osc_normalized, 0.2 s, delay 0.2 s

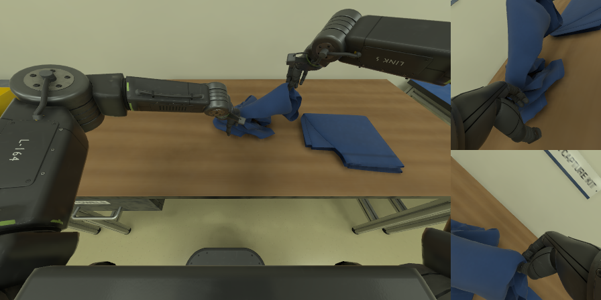R 623 -222 1000, 8 -1 -100, 100 0 8, 0, tips 13 32 105, 17 45 106, 3 42 106, -10 38 102, -23 40 91. L 557 -28 864, 0 1 -100, -89 45 1, 48, tips 13 -9 105, 18 -69 105, 4 -70 105, -10 -71 102, -23 -71 92. Base. Head 0 52. Camera 130 -1 1270, 62 0 -79, 0 -100 0

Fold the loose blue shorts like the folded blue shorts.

[0.000, 0.000, 0.000, 0.000, 0.000, 0.000, 1.00, 0.000, 0.000, 0.000, 0.000, 0.000, 0.000, 0.000, 0.000, 0.000, 0.000, 0.000, 0.000, 0.000, 0.000, 0.000, -0.001, -0.001, -0.004, 0.000, 0.000, 0.000, -0.20, 0.000, 0.000, 0.000, 0.000, 0.000, 0.000, 0.000, 0.000, 0.000, 0.000, 0.000, 0.000, 0.000, 0.000, 0.000, 0.000, 0.000, 0.000, 0.000, 0.000]
